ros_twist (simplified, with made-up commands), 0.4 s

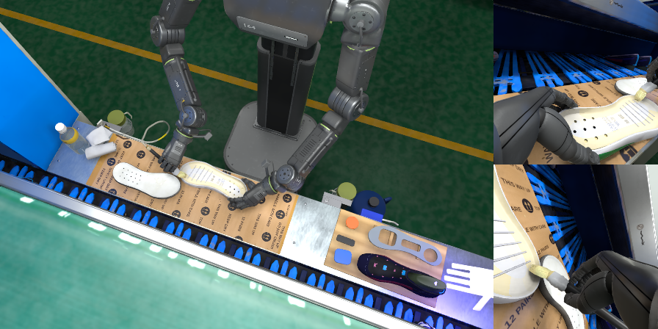R 456 -238 70, 27 -44 -86, 96 15 22, 10, tips 13 29 104, 18 52 105, 4 50 105, -11 47 102, -23 47 92. L 449 3 26, -13 -75 -65, -98 18 -1, 70, tips 13 2 104, 18 -80 106, 4 -81 105, -11 -80 102, -24 -79 90. Base. Camera 781 188 1252, -33 -14 -93, -34 94 -2

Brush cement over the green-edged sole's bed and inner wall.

right_twist: {linear: {x: -0.044, y: -0.021, z: 0.001}, angular: {x: -0.01, y: 0.01, z: 0.04}}
right_gripper: {position: 0.000}
right_thumb: {thumb_x: 0.000, thumb_y: 0.000, thumb_z: 0.000}
right_index: {index_x: 0.000, index_y: 0.000, index_z: 0.000}
right_middle: {middle_x: 0.000, middle_y: 0.000, middle_z: 0.000}
right_ring: {ring_x: 0.000, ring_y: 0.000, ring_z: 0.000}
right_little: {little_x: 0.000, little_y: 0.000, little_z: 0.000}
left_twist: {linear: {x: 0.000, y: 0.000, z: 0.000}, angular: {x: 0.00, y: 0.00, z: 0.00}}
left_gripper: {position: 0.055}
left_thumb: {thumb_x: 0.000, thumb_y: 0.000, thumb_z: 0.000}
left_index: {index_x: 0.000, index_y: 0.000, index_z: 0.000}
left_middle: {middle_x: 0.000, middle_y: 0.000, middle_z: 0.000}
left_ring: {ring_x: 0.000, ring_y: 0.000, ring_z: 0.000}
left_little: {little_x: 0.000, little_y: 0.000, little_z: 0.000}
cmd_vel: {linear: {x: 0.000, y: 0.000}, angular: {z: 0.000}}
